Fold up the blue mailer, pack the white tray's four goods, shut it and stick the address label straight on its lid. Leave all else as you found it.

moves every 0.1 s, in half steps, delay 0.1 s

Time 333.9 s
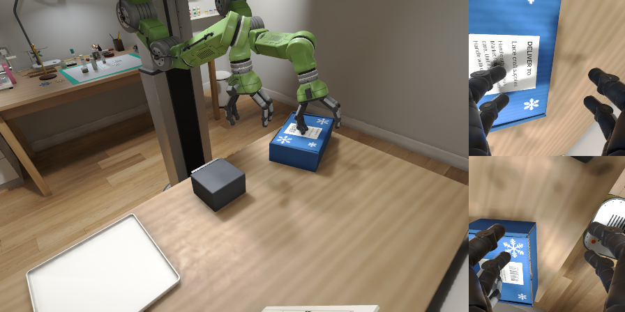C536 R508602426513599494411514542092t519446647i518554647m482554647r482446647e442562476 L566616434527591469585462463092t519554647i518447647m482445647r482555647e512558522

L488444552504502502500t500516500i500481498m500484500r500516500
L482464578509502505500t500511500i500491500m500488500r500512500
L476486599512500505500t500506500i500499501
L477492606515500506500i500503501m500498500
L477496606516500507500
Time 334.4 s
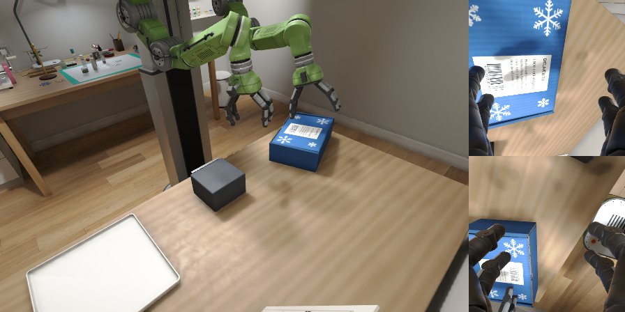C536 R508602425513599494411514542092t519446647i518554647m482554647r482446647e442562476 L562607449524593473585466461126t519573647i518424646m482426647r482574647e508560532

L478496605516502507500
L477496606516502507500
L475494607516500507500
L475492607516500507500
Re502502499 L477492603514500507500e470488551
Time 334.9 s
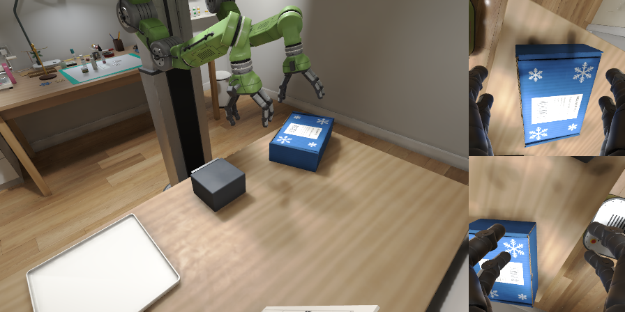C536 R508602425513599494411514543092t519446647i518554647m482554647r482446647e442562476 L556606477519597485587476456126t519574647i518426646m482426647r482574647e501563548

L484494568509500505500
L493498529
hold
L500500500503500500500
hold
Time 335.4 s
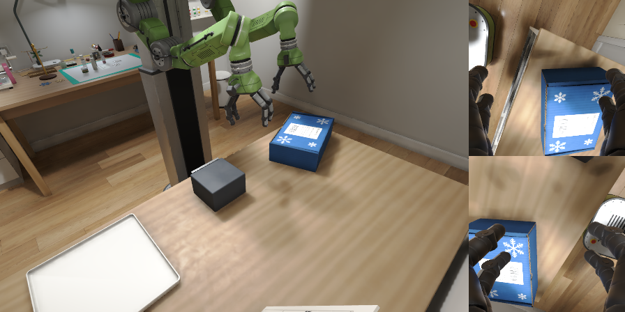C536 R508602426513599494411514542092t519446647i518554647m482554647r482446647e443562475 L553606492516598491587482454126t519574647i518426646m482426647r482574647e496561556

hold
hold
hold
hold
L498500501
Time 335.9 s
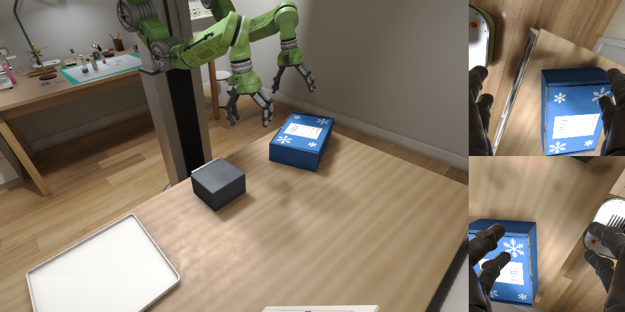C536 R508602426513599494411514542092t519446647i518554647m482554647r482446647e442562476 L553606492516598492587482454126t519574647i518426646m482426647r482574647e497561556

hold
hold
hold
L497498503
hold
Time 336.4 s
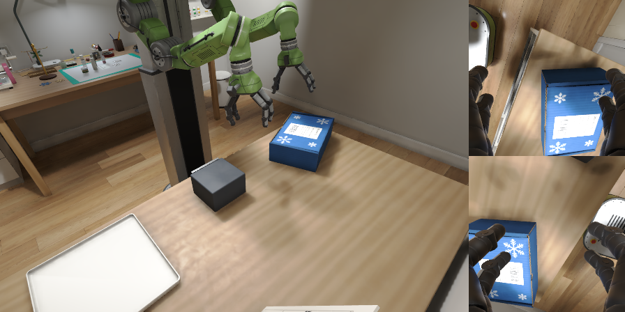C536 R508602425513599494411514542092t519446647i518554647m482554647r482446647e442562476 L553606491516598492587483454126t519574647i518426646m482426647r482574647e497561556

hold
hold
hold
hold
hold
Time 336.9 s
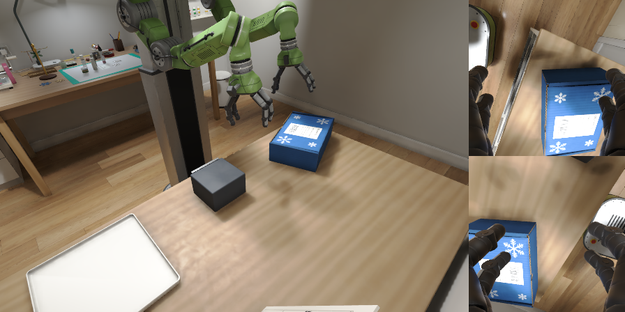C536 R508602426513599494411514542092t519446647i518554647m482554647r482446647e442562476 L553606492516598492587482454126t519574647i518426646m482426647r482574647e497561556

hold
hold
hold
hold
hold
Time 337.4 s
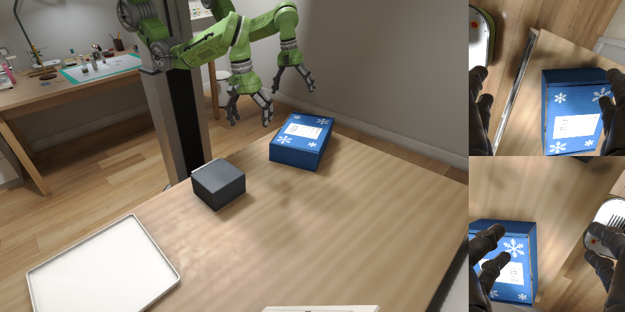C536 R508602426513599494411514542092t519446647i518554647m482554647r482446647e442562476 L553606492516598492587482454126t519574647i518426646m482426647r482574647e497561556

done
